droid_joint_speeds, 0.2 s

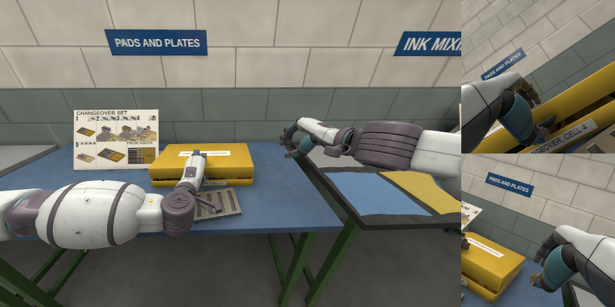R joints 137 72 -98 131 32 -40 82, 731 -191 1064, 51 34 -79, 81 12 58, 25, tips 21 35 153, 30 81 154, 6 81 155. L joints 116 49 -102 128 -17 -82 101, 776 117 939, 79 2 -61, -61 -2 -80, 58, tips 21 -18 153, 30 -97 155, 6 -97 155. Torso joints 324. Base. Camera 257 0 1300, 88 0 -48, 0 -100 0

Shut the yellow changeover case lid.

[0.00, 0.00, 0.00, 0.00, 0.00, 0.00, 0.00, 0.79, 0.000, 0.000, 0.000, 0.000, 0.000, 0.000, 0.000, 0.000, 0.000, -0.03, -0.01, -0.01, -0.01, -0.04, -0.01, 0.01, 0.54, 0.000, 0.000, 0.000, 0.000, 0.000, 0.000, 0.000, 0.000, 0.000, 0.000, 0.000, 0.000, 0.00]
